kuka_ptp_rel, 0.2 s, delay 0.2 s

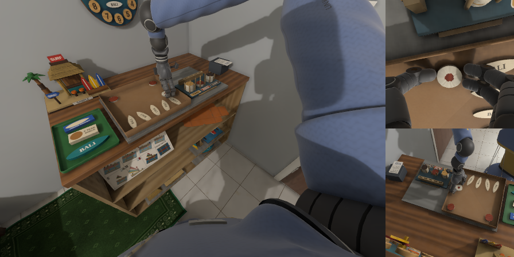R joints 120 17 -119 93 -68 26 -30, 815 -28 30, 1 1 -100, -97 -23 -1, 48, tips 0 -36 159, 15 34 160, -15 35 160. Torso joints 461. Base. Camera 133 -21 455, 65 -15 -74, -23 -97 0

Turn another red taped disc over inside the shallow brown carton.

GRIP(24.9)
SET_thumb({thumb_x 0.0, thumb_y 2.8, thumb_z -1.2})
SET_index({index_x 0.0, index_y -1.3, index_z -0.6})
SET_middle({middle_x 0.0, middle_y -1.7, middle_z -1.3})
